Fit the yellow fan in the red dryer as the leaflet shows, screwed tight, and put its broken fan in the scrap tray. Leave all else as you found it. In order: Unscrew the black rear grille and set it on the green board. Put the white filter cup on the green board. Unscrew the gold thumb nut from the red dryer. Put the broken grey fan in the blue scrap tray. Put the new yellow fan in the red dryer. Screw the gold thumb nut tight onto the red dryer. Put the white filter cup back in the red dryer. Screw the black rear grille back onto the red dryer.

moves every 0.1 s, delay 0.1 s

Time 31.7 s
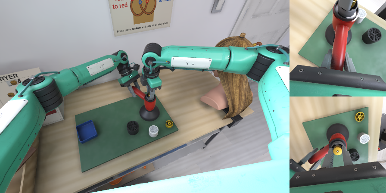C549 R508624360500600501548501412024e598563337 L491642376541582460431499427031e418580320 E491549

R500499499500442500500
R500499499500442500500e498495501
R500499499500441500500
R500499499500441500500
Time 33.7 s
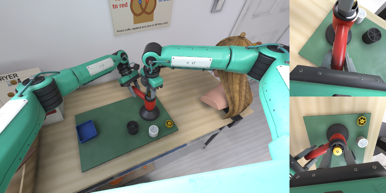C549 R508624360500600500543500410034e598562337 L491642376541582460431499427031e418580320 E491549

R500499499500560499500
R500499499500558500500
R499499499500559500500
R500499499500559500500e499503500
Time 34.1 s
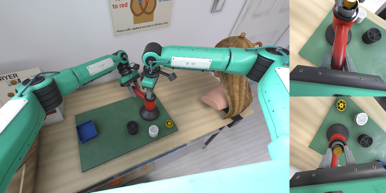C549 R508624360500600500456500410034e598564337 L491642376541582460431499427031e418580320 E491549

R500499499500559499500
R500499498500560499500
R499500498500560500500
R499499499500559500500e499504500
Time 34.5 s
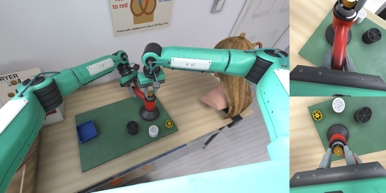C549 R508624360500600500402500478034e598566337 L491643376541582460431499427031e418580320 E491549

R500499499500560499500
R500499499500551499481
R499499499500510500500
R499499499500466500500
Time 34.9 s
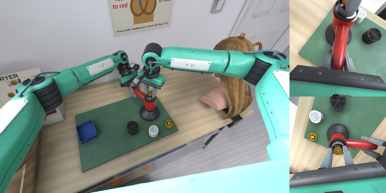C549 R508624360500600500414500551024e598568337 L491643376541582460431499427031e418580320 E491549

R500499499500444500500e500493501
R500499499500440500500
R500499499500441500500
R500499499500441501500
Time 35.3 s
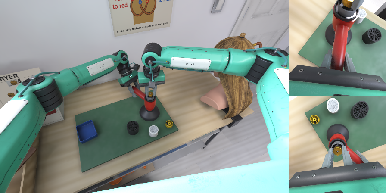C549 R508624360500600500404500473024e598566337 L491643376541582460431499427031e418580320 E491549

R500499499500441501500
R500499499500441501500
R499499499500441501500
R499499499500441501500e498496501
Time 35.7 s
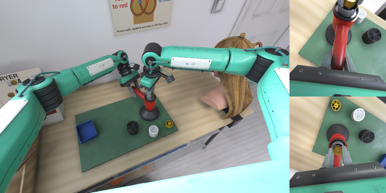C549 R508624360500600500461500408024e598565337 L491643376541582460431499427031e418580320 E491549

R499499499500441500500
R499499499500440500500
R500499498500440501500
R500499498500440501500
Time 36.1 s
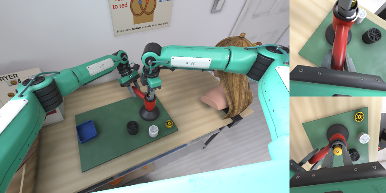C549 R508624360500600500547500412024e598563337 L491643376541582460431499427031e418580320 E491549

R500499498500441500500e498496501
R500499498500440500500
R500499498500441500500
R500499498500441500500
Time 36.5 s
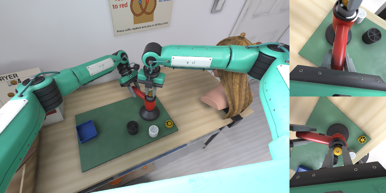C549 R508624360500600500598500481024e598562337 L491642376541582460431499427031e418580320 E491549

R500499498500441500500
R500499498500441500500
R500499498500440500500e498495501
R500499498500445500500
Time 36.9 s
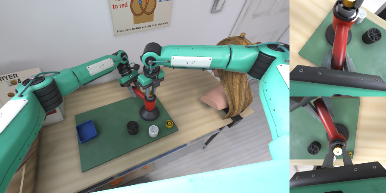C549 R508624360500600500576500565024e598561337 L491642376541582460431499427031e418580320 E491549

R500499498500466500500
R500499499500487500500
hold
hold
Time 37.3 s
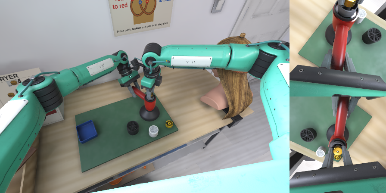C549 R508624360500600501543499590024e598560337 L491643376541582460431499427031e418580320 E491549

R500499498500525500510
R500499498500550500500
R500499499500559500500
R500499499500559500500
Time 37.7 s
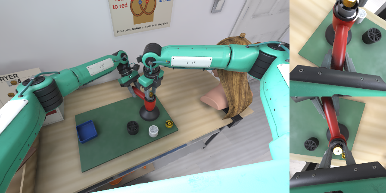C549 R508624360500600501580499560034e598561337 L491643376541582460431499427031e418580320 E491549

R499499499500559500500
R499499499500559500500e497501501
R499499499500560500500
R500499499500559500500
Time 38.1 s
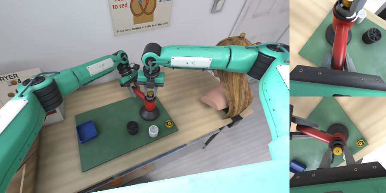C549 R508624360500600501597500476034e598562337 L491643376541582460431499427031e418580320 E491549

R500499499500559500500
R500499499500559500500
R500499499500559500500e500501500
R499499499500559500500
